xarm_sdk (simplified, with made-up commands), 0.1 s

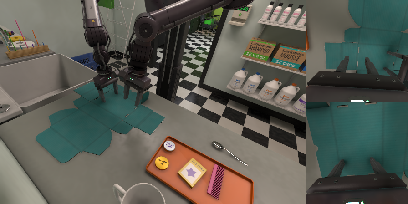R 498 -57 16, 0 13 -99, 100 0 0, 80. L 536 117 99, 10 -11 -99, -2 -99 11, 50. Base. Camera 914 422 475, -69 -37 -62, -53 84 9
right.set_servo_cartesian([497.7, -56.8, 15.7, 180.0, -7.5, 89.9])
right.set_gripper_position(617)
left.set_servo_cartesian([535.9, 116.8, 99.1, 173.8, -6.1, -0.4])
left.set_gripper_position(386)
base.move(0.0, 0.0, 0.0)

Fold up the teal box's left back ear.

right.set_servo_cartesian([497.5, -56.9, 1.9, 180.0, -7.8, 89.8])
right.set_gripper_position(618)
left.set_servo_cartesian([580.2, 135.6, 95.3, 174.5, -6.4, -0.8])
base.move(0.0, -0.2, 0.0)
